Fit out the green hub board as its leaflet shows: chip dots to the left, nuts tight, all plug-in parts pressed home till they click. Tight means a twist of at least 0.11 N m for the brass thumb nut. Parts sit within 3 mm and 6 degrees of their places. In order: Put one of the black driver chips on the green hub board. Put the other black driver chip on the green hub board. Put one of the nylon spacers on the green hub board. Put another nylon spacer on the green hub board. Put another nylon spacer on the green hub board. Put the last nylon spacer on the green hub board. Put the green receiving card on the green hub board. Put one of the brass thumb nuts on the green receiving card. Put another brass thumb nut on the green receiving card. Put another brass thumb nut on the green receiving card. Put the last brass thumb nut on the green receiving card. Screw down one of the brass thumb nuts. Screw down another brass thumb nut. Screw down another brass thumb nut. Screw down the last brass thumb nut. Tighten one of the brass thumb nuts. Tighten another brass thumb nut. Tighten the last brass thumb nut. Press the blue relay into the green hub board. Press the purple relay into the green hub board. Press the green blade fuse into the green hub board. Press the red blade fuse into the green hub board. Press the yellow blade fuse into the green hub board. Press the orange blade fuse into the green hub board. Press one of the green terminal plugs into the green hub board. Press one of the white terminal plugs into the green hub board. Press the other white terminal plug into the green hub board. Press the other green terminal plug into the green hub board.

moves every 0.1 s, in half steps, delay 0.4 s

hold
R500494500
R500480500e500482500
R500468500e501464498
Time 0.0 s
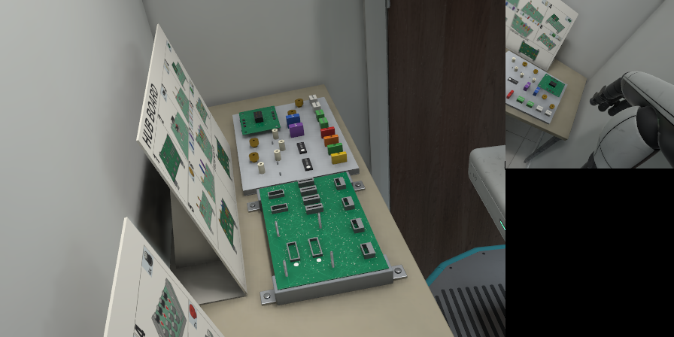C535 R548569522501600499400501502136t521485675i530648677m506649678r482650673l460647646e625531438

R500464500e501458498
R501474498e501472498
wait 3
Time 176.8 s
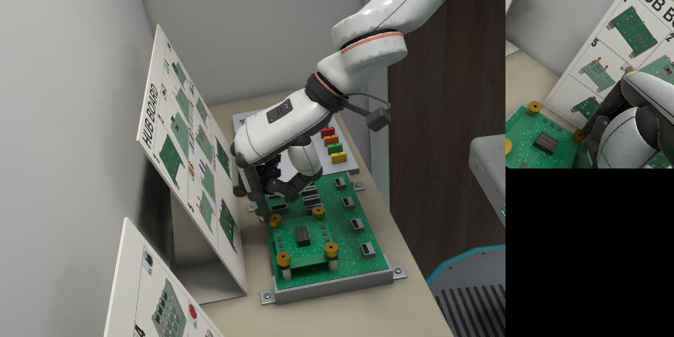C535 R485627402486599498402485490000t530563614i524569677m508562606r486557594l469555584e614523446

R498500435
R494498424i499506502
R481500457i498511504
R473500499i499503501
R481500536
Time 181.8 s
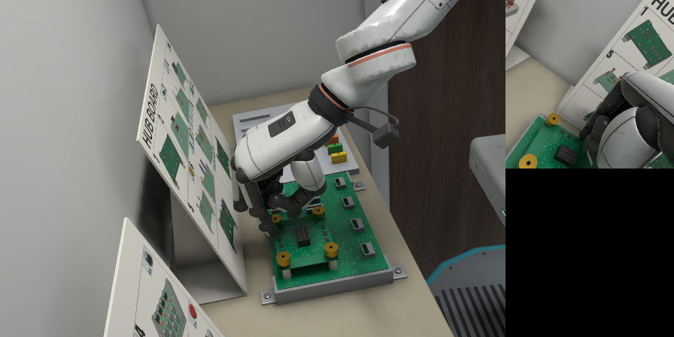C535 R484627392486599499402486490000t530563614i525569677m508562606r486557594l469555584e610524444

R504498511i500498500
hold
Ri500501500
R502496501
R501484498
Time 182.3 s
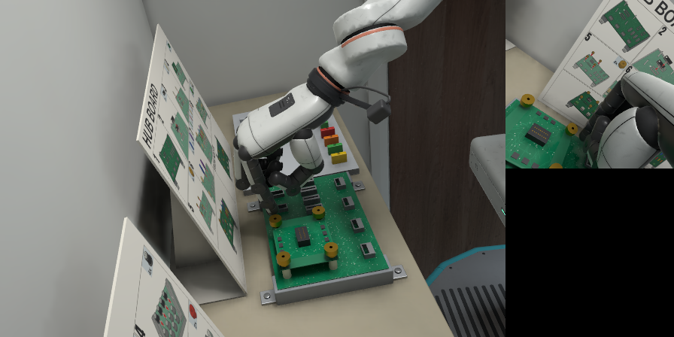C535 R486627403485599498402485490000t530563614i525567677m508562606r486557594l469555584e614523446

R502470488
R505468465
R509476443
R509492431
R509506431
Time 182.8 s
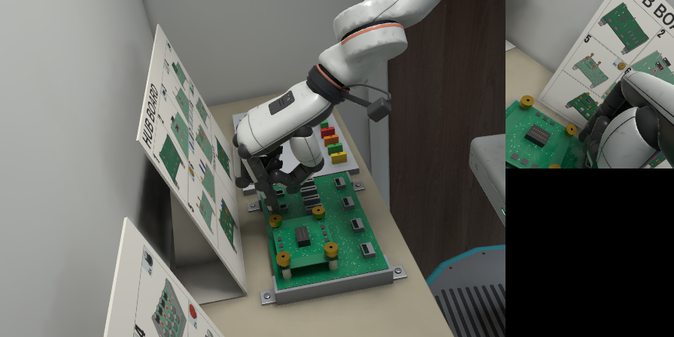C535 R486624402485599498402485490000t529563614i525565676m508562606r486557594l469555584e615523447

R509516441
R507520457
R504522475
R502520491
hold
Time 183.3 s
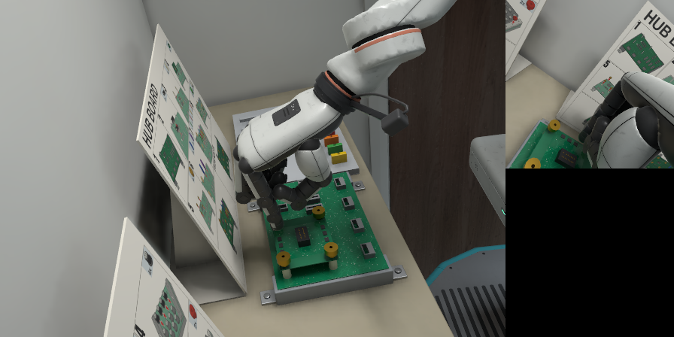C535 R488623385485599499402485490000t529562614i525565676m508562606r486557594l469555584e611524443

R502502501
hold
hold
R516498505
R530498501
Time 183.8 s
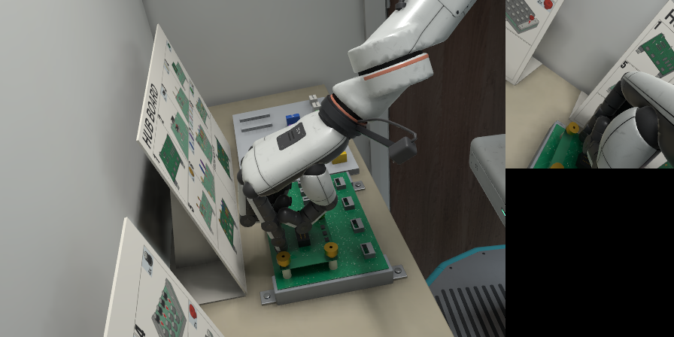C535 R488627381485599499402485490000t529562614i525565676m508562606r486557594l469555584e608524441

R522496476
R503498448
R494500437
R490498433i499508503
R479500465i499508503
R474500500i499503501
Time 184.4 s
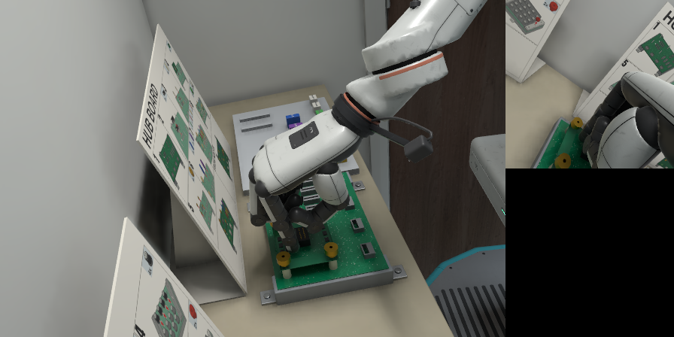C535 R492627378485599499402485490000t529562614i525563675m508562606r486557594l469555584e609524441

R484498536
R497498559
R505496568
R511500570i501495499
R520498539i501494498
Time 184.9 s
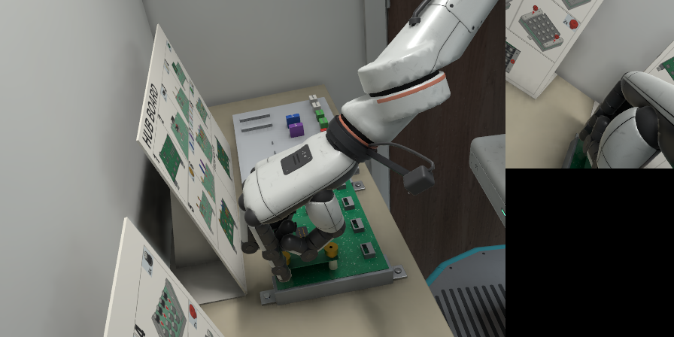C535 R487627369486599499402486490000t530563614i524568677m508562606r486557594l469555584e604525437

R526498503i500497499
R519500467i500499500
R507500444i500502501
R499498438501500498500
R491496434i499507503
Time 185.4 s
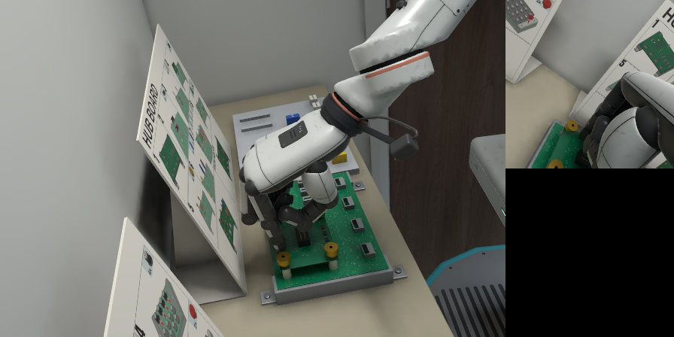C535 R490627382485599498402485490000t530563614i525567676m508562606r486557594l469555584e610524443

R480500464i499507503
R474500500i499502501
R484496536
R497498559
R505498568i500499500
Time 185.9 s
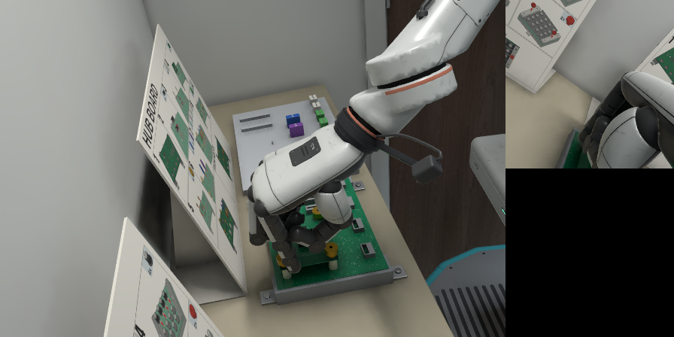C535 R490627368486599499402486490000t530563614i525567677m508562606r486557594l469555584e604525436

R511500570i500497499
R520498539i501495499
R526498503i500498499
R518500468i500499500
R508498445
